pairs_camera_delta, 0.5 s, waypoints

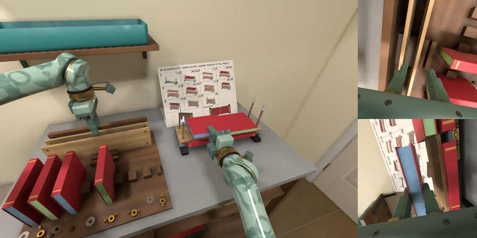R 121 49 587, -22 -50 84, 1 86 51, 22. L -300 31 552, 0 81 59, 29 57 -77, 38. Base. Head 18 37. Camera 512, 0 -80 -60

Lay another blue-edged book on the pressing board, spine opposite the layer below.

R: position x=-6 y=+6 z=+4 rotation rx=+0.2 ry=-0.1 rz=+0.1 grip=-22 | L: position x=-1 y=+25 z=+18 rotation rx=-0.6 ry=+0.1 rz=-0.5 grip=-17 | base forward=+0 left=+0 turn_left=+0.0 | head pan=+0.1 tilt=+0.0
